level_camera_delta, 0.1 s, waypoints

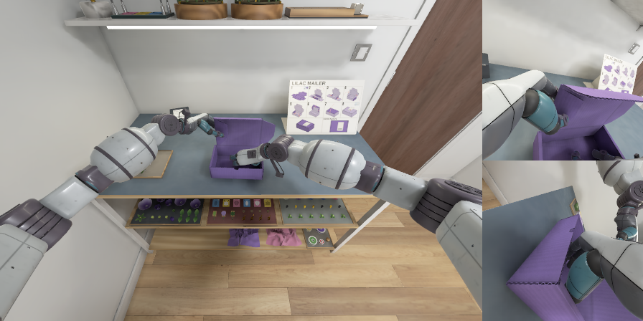R 19 604 597, -8 81 59, -100 -6 -5, 56, tips 21 20 153, 30 96 155, 6 97 155. L -95 482 672, 79 61 -1, -2 2 -100, 4, tips 21 -47 151, 30 -71 153, 6 -71 153. Base. Head 0 45. Camera 1448, 0 70 71, 100 0 0

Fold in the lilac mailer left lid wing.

R500522502498499497515t509492501i504515501m500501500 L498504500500500500497t500499499i500501499m500501500 B500500500 E495500
